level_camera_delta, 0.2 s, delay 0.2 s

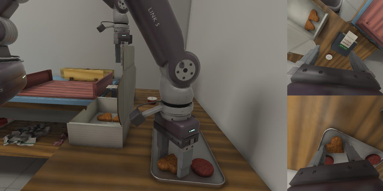R 79 261 313, 5 100 2, -51 0 86, 62. L -98 73 723, 0 100 0, -36 0 93, 94. Base. Camera 284, 1 30 95, 100 -4 0

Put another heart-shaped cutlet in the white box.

R500505501500500500494 L500500500 B500500500
